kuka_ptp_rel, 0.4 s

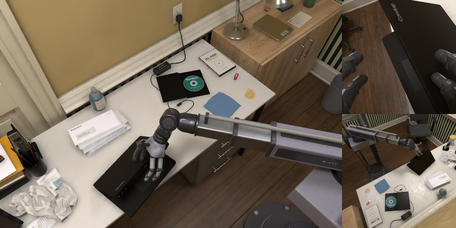R joints -37 107 107 32 -71 47, 592 564 187, -5 59 -80, 96 -19 -20, 97, tips 18 -56 147, 18 57 147, -18 56 146, -18 -56 147. Torso joints 795. Camera 148 794 1266, 44 -37 -82, -64 -77 0

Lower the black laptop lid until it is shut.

PTP_REL {A1 -0.16, A2 0.6, A3 0.5, A4 -0.69, A5 -0.15, A6 0.35}
GRIP(97.1)
SET_middle({middle_x 0.0, middle_y 1.0, middle_z 0.3})
SET_torso({t1 -36.5})
